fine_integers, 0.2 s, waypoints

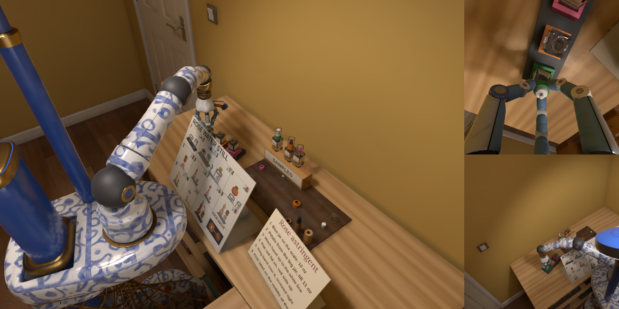R 418 506 103, 0 0 -100, -93 -37 0, 24, tips 0 -20 146, 17 9 147, -18 10 147. Base. Camera 217 -645 978, 19 71 -68, 96 -29 -4
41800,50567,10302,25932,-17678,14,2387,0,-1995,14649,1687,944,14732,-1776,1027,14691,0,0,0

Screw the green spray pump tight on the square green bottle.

41798,50571,10289,25931,-17679,13,690,0,-1242,14314,548,274,14091,-696,412,14145,0,4,6
